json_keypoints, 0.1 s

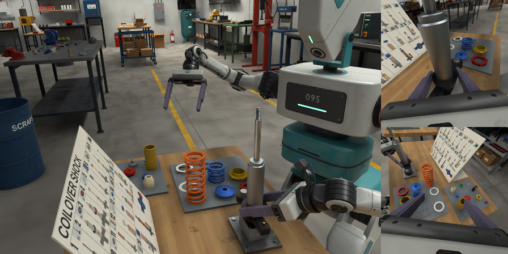R 340 -449 985, 58 42 -70, 58 -81 0, 128. L 429 20 818, 17 -85 -50, -98 -19 0, 73. Base. Camera 984 513 1357, -54 -76 -37, -81 59 -4
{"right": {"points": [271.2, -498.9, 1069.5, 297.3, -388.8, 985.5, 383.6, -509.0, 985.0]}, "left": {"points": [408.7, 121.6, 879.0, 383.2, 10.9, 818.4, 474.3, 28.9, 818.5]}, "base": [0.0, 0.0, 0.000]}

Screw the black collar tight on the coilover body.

{"right": {"points": [271.6, -498.9, 1069.3, 297.6, -388.8, 985.3, 384.0, -508.9, 984.8]}, "left": {"points": [426.4, 123.3, 877.9, 386.1, 19.2, 817.5, 468.9, 20.0, 817.5]}, "base": [-0.2, -0.1, 0.000]}
